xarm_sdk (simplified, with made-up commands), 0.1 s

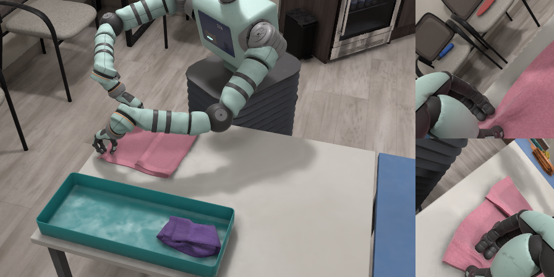R 480 -26 13, 0 0 -100, -53 85 0, 19, tips 13 25 103, 18 56 104, 3 57 104. L 645 73 14, 0 0 -100, -53 85 0, 17, tips 13 -27 103, 18 -54 104, 3 -57 104. Base. Camera 1096 1226 1072, -46 -61 -64, -80 61 0
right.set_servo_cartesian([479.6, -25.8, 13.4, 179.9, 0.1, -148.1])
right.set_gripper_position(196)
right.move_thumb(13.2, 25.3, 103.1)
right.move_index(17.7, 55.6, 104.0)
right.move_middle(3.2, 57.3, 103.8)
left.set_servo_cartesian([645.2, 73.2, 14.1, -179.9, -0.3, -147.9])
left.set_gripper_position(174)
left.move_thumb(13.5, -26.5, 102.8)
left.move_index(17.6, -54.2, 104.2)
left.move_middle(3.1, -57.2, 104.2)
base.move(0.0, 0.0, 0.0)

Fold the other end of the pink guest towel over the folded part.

right.set_servo_cartesian([478.4, -23.9, 10.8, 180.1, 0.0, -148.1])
right.set_gripper_position(0)
right.move_thumb(14.2, 36.3, 100.1)
right.move_index(17.7, 47.6, 103.0)
right.move_middle(3.2, 53.3, 103.8)
left.set_servo_cartesian([643.9, 76.5, 12.2, -179.9, -0.3, -147.8])
left.set_gripper_position(0)
left.move_thumb(14.5, -36.5, 99.8)
left.move_index(17.6, -47.2, 102.2)
left.move_middle(3.1, -52.2, 103.2)
base.move(0.1, -0.2, 0.0)
